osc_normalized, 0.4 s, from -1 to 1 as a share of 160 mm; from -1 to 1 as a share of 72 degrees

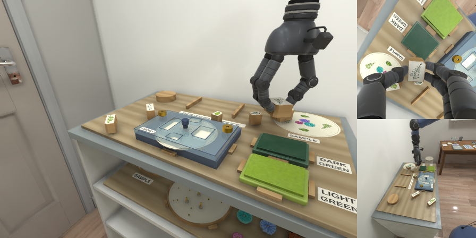R 804 -521 113, -2 3 -100, -65 76 4, 33, tips 0 -28 175, 15 27 178, -15 27 178. Camera 321 -587 276, 70 57 -43, 61 -79 -5

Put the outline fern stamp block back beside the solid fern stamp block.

[0.326, -0.328, -0.092, -0.004, 0.001, 0.197, 0.76, 0.000, 0.000, 0.000, 0.000, 0.000, 0.000, 0.000, 0.000, 0.000]
